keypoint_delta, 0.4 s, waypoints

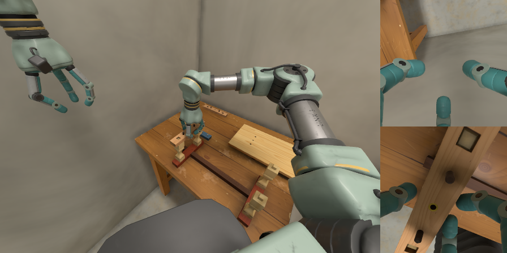R 3 408 434, -2 100 5, 69 6 -72, 39, tips 0 -41 147, 18 14 143, -11 15 143. L -323 178 315, 0 100 0, -36 0 -93, 48, tips 0 32 146, 28 -16 147, -28 -16 146. Base. Head -19 40. Camera 576, 0 65 76, 100 0 0

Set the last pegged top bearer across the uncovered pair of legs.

R500500500484498516516500483t500502500i514506503m478505503 L500500500498500495502499504t500501500i500500501m500500500 B500500500
